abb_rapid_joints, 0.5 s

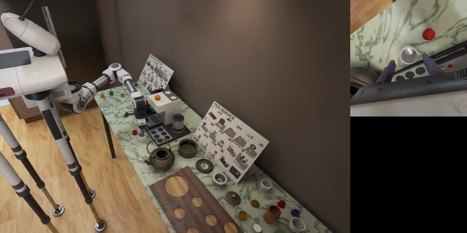R joints -32 100 92 128 83 82 100, 558 -201 84, 0 0 -100, 27 96 0, 72. Torso joints 670. Base. Camera 193 -1096 964, 45 64 -62, 84 -54 4
MoveAbsJ [-32.1,100.0,91.9,128.3,83.2,82.2,99.9], vmax, fine, tool0;
g_MoveTo 71.8;
Set_torso [669.7];
Set_base [0.0,0.0,0.0];

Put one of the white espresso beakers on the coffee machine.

MoveAbsJ [-31.5,97.3,97.6,128.4,88.8,79.4,99.2], vmax, fine, tool0;
Set_base [0.0,0.1,0.0];
